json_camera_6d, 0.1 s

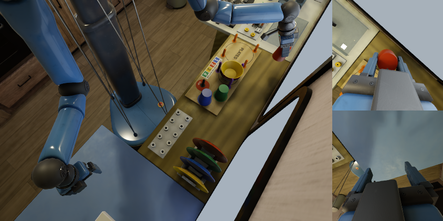R -288 250 696, 3 40 91, -75 61 -24, 94. L 573 -297 941, 42 40 81, -11 91 -39, 53. Base. Camera 1671, -3 -40 -91
{"right": {"position": [-0.288, 0.250, 0.696], "rotation": [0.661, 0.678, -0.321, -0.750, 0.615, -0.245], "gripper": 0.094}, "left": {"position": [0.573, -0.297, 0.941], "rotation": [0.900, -0.074, -0.430, -0.112, 0.913, -0.393], "gripper": 0.053}, "base": [0.000, 0.000, 0.000]}

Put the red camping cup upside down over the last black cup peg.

{"right": {"position": [-0.288, 0.250, 0.696], "rotation": [0.661, 0.678, -0.322, -0.750, 0.615, -0.244], "gripper": 0.094}, "left": {"position": [0.525, -0.287, 0.927], "rotation": [0.889, -0.009, -0.458, -0.190, 0.903, -0.385], "gripper": 0.048}, "base": [0.000, 0.000, 0.000]}
